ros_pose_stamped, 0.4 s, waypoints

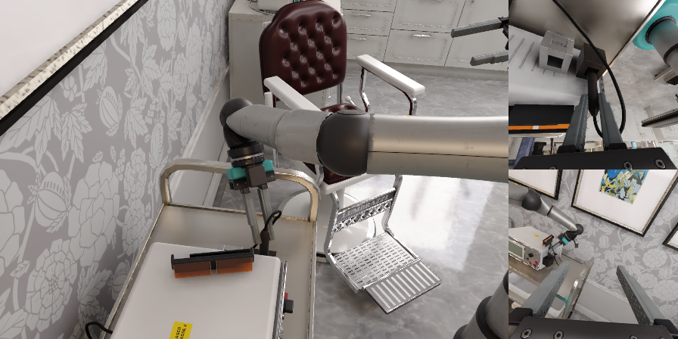R 340 -85 1279, 50 85 -17, 86 -45 25, 80. L 362 411 1016, -58 16 -80, -27 -96 0, 16. Camera -47 753 1609, 61 -47 -63, -60 -80 2
right_pose: {position: {x: 0.3397, y: -0.0847, z: 1.2789}, orientation: {x: -0.610, y: -0.462, z: -0.595, w: 0.247}}
right_gripper: {position: 0.0800}
left_pose: {position: {x: 0.3615, y: 0.4113, z: 1.0158}, orientation: {x: -0.940, y: 0.128, z: 0.312, w: 0.042}}
left_gripper: {position: 0.0163}

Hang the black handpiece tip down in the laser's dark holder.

right_pose: {position: {x: 0.3398, y: -0.0848, z: 1.2789}, orientation: {x: -0.610, y: -0.462, z: -0.595, w: 0.247}}
left_pose: {position: {x: 0.3626, y: 0.4119, z: 0.9870}, orientation: {x: -0.941, y: 0.128, z: 0.311, w: 0.043}}
left_gripper: {position: 0.0000}
